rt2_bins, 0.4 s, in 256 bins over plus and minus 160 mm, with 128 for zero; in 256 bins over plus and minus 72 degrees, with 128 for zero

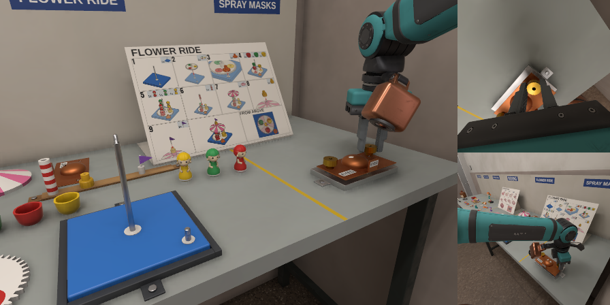R 744 -241 45, 0 0 -100, -54 -84 0, 26. Camera 346 283 263, 85 -39 -36, -43 -90 -3

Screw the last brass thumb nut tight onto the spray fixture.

0 128 128 128 128 128 46 255
